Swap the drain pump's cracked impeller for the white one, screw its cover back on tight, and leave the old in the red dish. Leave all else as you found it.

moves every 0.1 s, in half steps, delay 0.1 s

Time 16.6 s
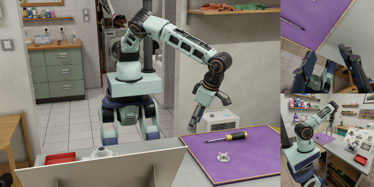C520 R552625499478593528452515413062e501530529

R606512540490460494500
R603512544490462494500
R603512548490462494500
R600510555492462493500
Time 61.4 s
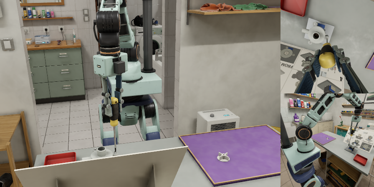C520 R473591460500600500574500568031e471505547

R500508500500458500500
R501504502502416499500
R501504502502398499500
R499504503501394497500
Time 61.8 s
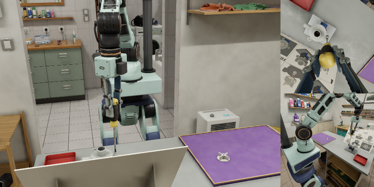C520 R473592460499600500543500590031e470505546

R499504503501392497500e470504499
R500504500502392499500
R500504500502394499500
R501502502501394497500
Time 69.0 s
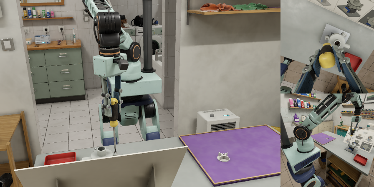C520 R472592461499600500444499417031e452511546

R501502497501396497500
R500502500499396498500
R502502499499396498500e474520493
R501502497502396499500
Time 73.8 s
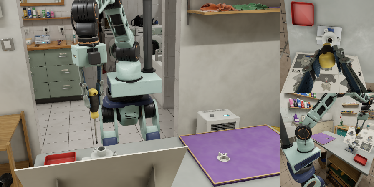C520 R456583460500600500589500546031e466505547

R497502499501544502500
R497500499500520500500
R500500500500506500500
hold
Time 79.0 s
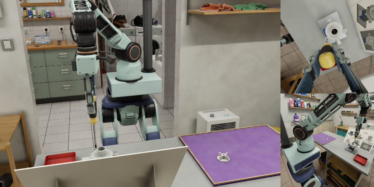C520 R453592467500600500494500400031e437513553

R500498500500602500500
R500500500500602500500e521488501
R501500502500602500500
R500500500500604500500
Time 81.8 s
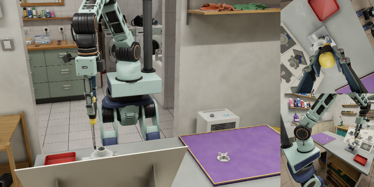C520 R453593467500600500498500600031e459502552

R499506498499394498500
R498506501499394498500
R500506500499392498500
R501506497500392500500
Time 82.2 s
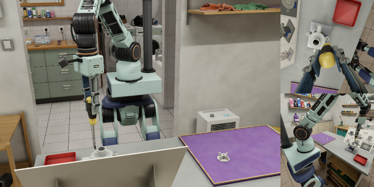C520 R453593468499600500428500569031e454504553

R499506498502392499500e469514500
R499506498501392497500
R498504501499392498500
R500504500499392498500
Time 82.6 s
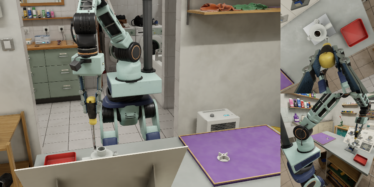C520 R453593467499600501400499496031e448506553

R499504498499392498500e468518498
R499504498501394497500
R499504498501394497500
R500504500499392498500
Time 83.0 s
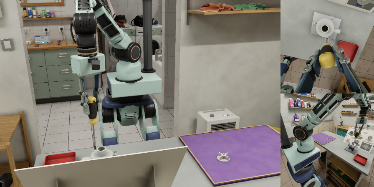C520 R453593467499600500433500426031e443509553

R500504500499392498500e466520499
R499504498499394498500
R499504498501394497500
R501504497499392498500
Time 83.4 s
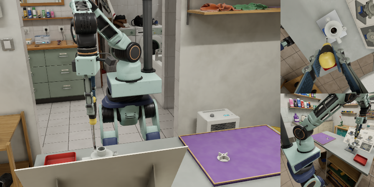C520 R453593467499600500506500400031e437513553

R501504497499400498500e471524497
R499504498499438498500
R499504498
hold
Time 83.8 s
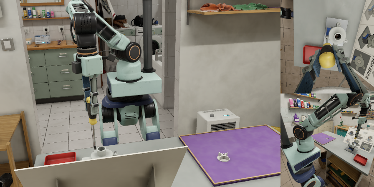C520 R453593467500600500559500419031e433517552

R502504499500498500500
hold
hold
R500498500499508498500
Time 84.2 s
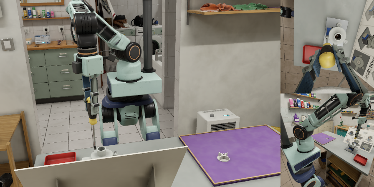C520 R453593467499600500560501420031e433517552

R500492500499524498500
R500490500499556498500
R501494502500586500500
R500498500500600500500e522482504
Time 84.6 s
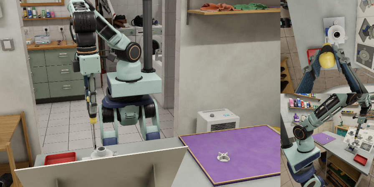C520 R453592467500600500532500405031e434515553

R502500499500602500500
R500500500500602500500
R500498500500602500500e523482502
R501498502500604500500
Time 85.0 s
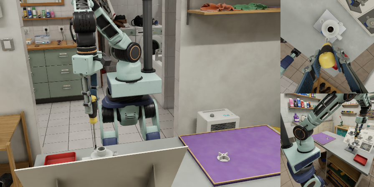C520 R453592467500600500457500410031e440511553

R501500502500602500500
R500500500501602502500e522488500
R500498500500604500500
R500500500500604500500
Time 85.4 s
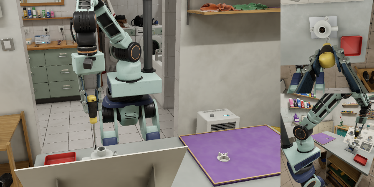C520 R453592467500600500406500467031e445507553

R500500500500602500500
R500500500500602500500e520492499
R500498500500604500500
R500498500500602500500
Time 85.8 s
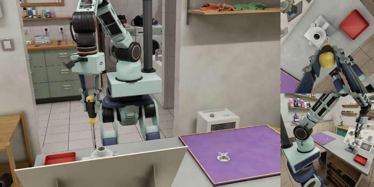C520 R453592467500600500410500543031e450505553

R502500499500602500500
R500500500500602500500
R498500501500604500500e518494500
R500500500500602500500
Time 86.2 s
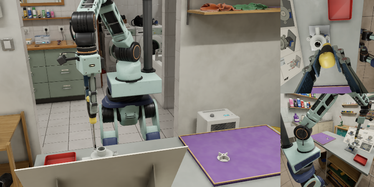C520 R453591467500600500466500594031e456503553

R500500500501604502500
R502498499501602502500
R500498500500604500500e518496500
R498500501498602501500
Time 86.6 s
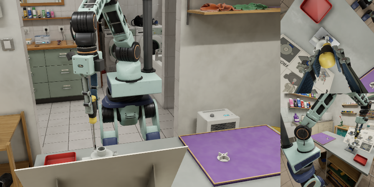C520 R453591467500600500542500591031e460502552

R498502501500594500500
R502506499500560500500
R500512500501514502500
R498512501501460502500
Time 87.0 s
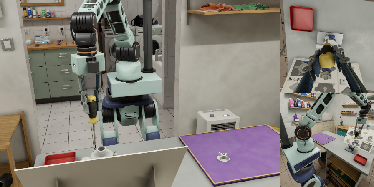C520 R453592467500600500584500555031e464502552

R498512501500416500500e476506501
R497512499500396500500e471506501
R497512499500392500500e474506502
R499512498500394500500e476506501
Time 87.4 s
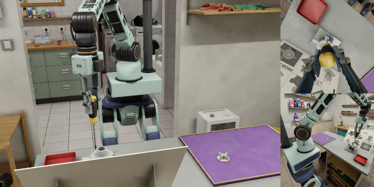C520 R454592467501600500537500593031e460502552

R499512498498392501500e477506503
R497510499498392501500e477506503
R499510498499392498500e475506504
R498510496499392498500e474506502
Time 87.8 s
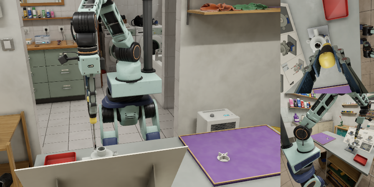C520 R453592468500600501460499592031e456504552

R499510498497392499500e474506502
R499510498497392499500e473508505
R501510497499392498500e472510503
R501510497499392498500e471510501
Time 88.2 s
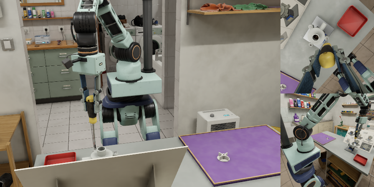C520 R453592468499600501407499536031e451505553

R501510497498392496500
R499510498498392496500
R499510498501392497500
R501510497501392497500e466520499
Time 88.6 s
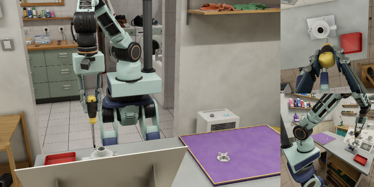C520 R453592467499600500409499458031e446507553

R500510500501392497500e464520500
R496506500499394498500e469520500
R497504499500394500500
R499504498500392500500
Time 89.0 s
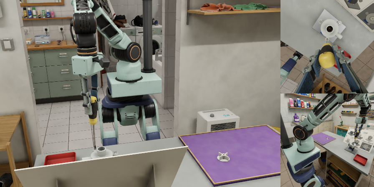C520 R453593467500600500467500406031e439511553

R499504498500392500500
R499504498500394500500e470524498
R498504496498402501500
R496504497499436498500
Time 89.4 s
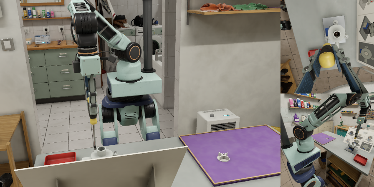C520 R453593467499600501544501410031e435515552

hold
hold
hold
R502496499498508501500
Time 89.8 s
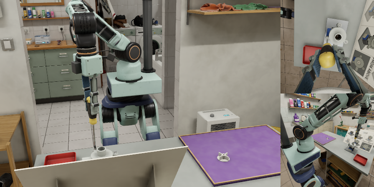C520 R453593467500600501560501420031e433517552

R503490501498524501500
R503490501498556501500
R503496501498586501500
R502500499500600500500e519484502
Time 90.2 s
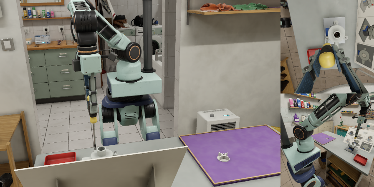C520 R453591467500600500532500405031e435515553

R502498499500602500500
R499498498500604500500
R499498498500602500500
R499500498500602500500
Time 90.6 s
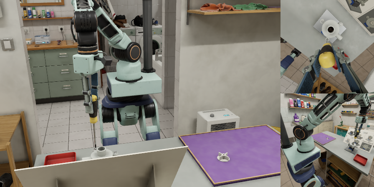C520 R454591467500600500456500410031e440511553

R499500498500602500500e521488501
R500500500500604500500
R497500499500604500500
R499500498500602500500
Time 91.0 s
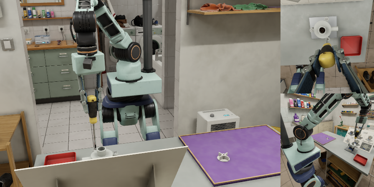C520 R453591467500600500406500467031e445508553

R497500499500602500500e521492501
R498498501500602500500
R499500503500604500500
R500500500501604502500e521490501
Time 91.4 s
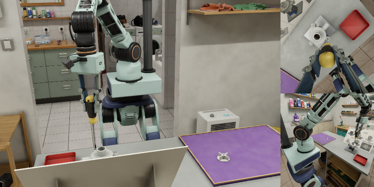C520 R453591467501600500410500543031e450506553

R500500500501602502500
R498500501500602500500
R499498503498602501500
R499498503498602501500e519494502
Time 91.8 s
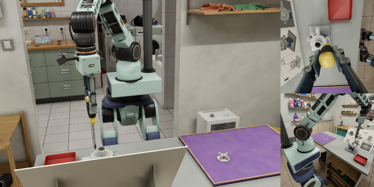C520 R453592467500600500466500594031e455504552

R498500501500602500500
R498500501500604500500
R501498502500604500500
R502500504500602500500
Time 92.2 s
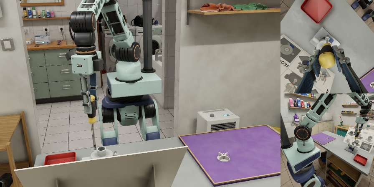C520 R453591467500600500543500590031e460502553

R501502502501596502500e514496497
R500506500501560502500
R500510500500512500500
R500508500500458500500
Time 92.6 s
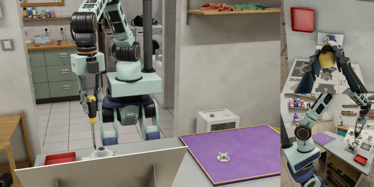C520 R453592467500600500584500555031e463501552

R499504498500416500500
R499504498502398499500
R499504498501394497500
R499504498499394498500
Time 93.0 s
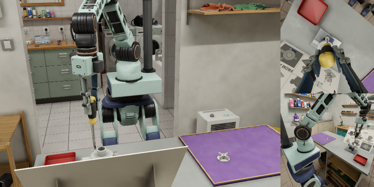C520 R453592467500600500537500593031e460502552

R499504498499392498500e471508501
R501504497500392500500
R501504497499394498500
R501504497499394498500
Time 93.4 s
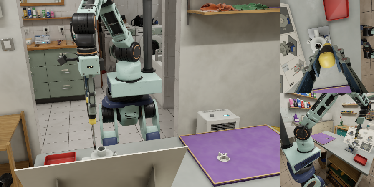C520 R453592467499600500460499591031e456504552

R502504499499394498500e470510502
R502504499499392498500
R502504499499392498500
R502504499501392497500
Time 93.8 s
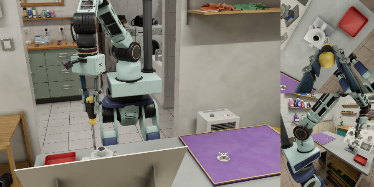C520 R453592467499600500406499535031e451505553

R501504502501392497500e470514502
R501504502499394498500
R499504503499394498500
R498504501502394499500e468518498
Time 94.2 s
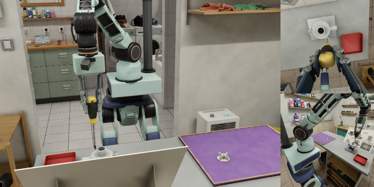C520 R453592467499600500409499458031e446507553

R497504499502394499500
R497504499502392499500
R497502499500392500500
R497502499500394500500e470522499
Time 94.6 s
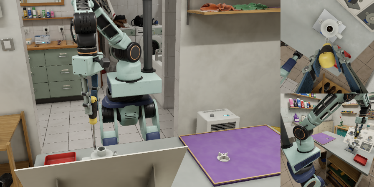C520 R453592467499600500467500405031e440511553

R497502499500394500500
R497502499499392498500
R497502499499400498500
R499502498498438501500
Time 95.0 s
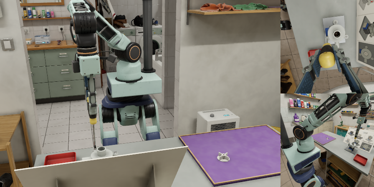C520 R453593467500600500544500410031e434515552

R499502498498478501500
hold
hold
R499496498498510501500
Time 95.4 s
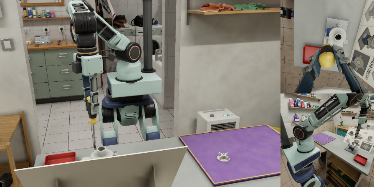C520 R453593467500600500560500420031e433517552

R502490499498524501500e502494504
R502490499498556501500
R501496502500586500500
R500500500500600500500
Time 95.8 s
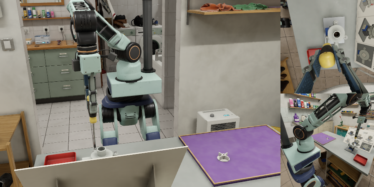C520 R453591467500600500532500405031e434515553

R500500500500604500500e521482503
R500498500500602500500
R500498500500602500500
R502500499500604500500
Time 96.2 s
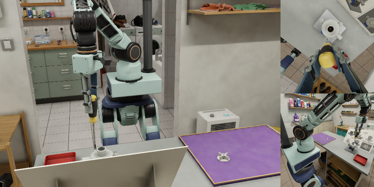C520 R453591467500600500456500410031e439511553

R502500499500602500500e522488500
R500500500500602500500
R499498498500604500500
R500498500500602500500
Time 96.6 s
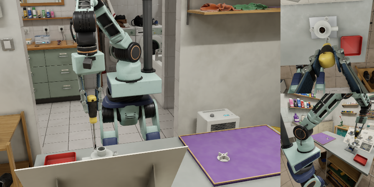C520 R453591467500600500406500467031e445508553

R500500500500602500500e521490501
R500500500500604500500
R500500500500602500500
R500498500500602500500
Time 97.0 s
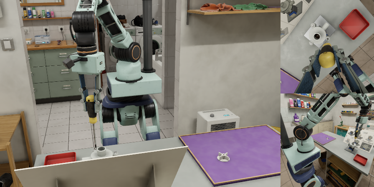C520 R453591467500600500410500543031e450505553

R498500501500604500500e518492500
R498500501500602500500
R498500501500602500500
R502500499501602502500
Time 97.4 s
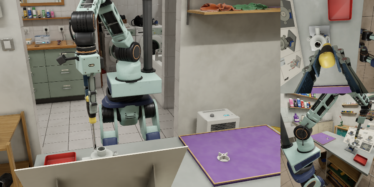C520 R453591467501600500466500594031e455503553

R500500500501604502500
R500500500500604500500e516496501
R501498502498602501500
R498498501500602500500
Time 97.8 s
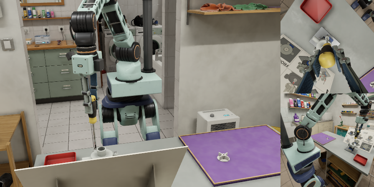C520 R453591467500600500543500590031e459502552

R500500500500596500500
R500506500500560500500
R501510502500514500500
R500508500500458500500
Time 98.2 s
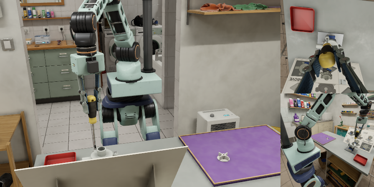C520 R453592467500600500584500555031e463502552

R501504497500416500500e476504501
R501504497499396498500
R499504498499394498500
R500504500499392498500
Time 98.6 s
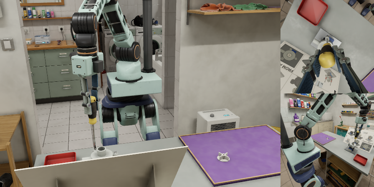C520 R453592467500600500538500593031e460502552

R502504499499392498500
R502504499499392498500e471508501
R501504497501394497500
R500504500501394497500
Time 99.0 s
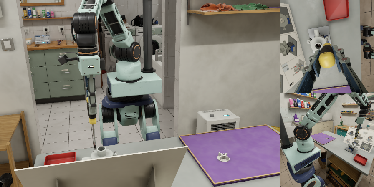C520 R453592467499600500460499591031e456503553

R500504500499394498500
R503504501499394498500e471510504
R502504499501394497500
R500504500501392497500
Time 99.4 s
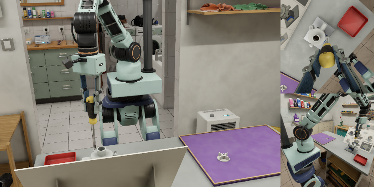C520 R453592467499600500407499536031e451505553

R500504500501392497500
R501504502501392497500
R500504500501392497500e467516501
R498502501501394497500
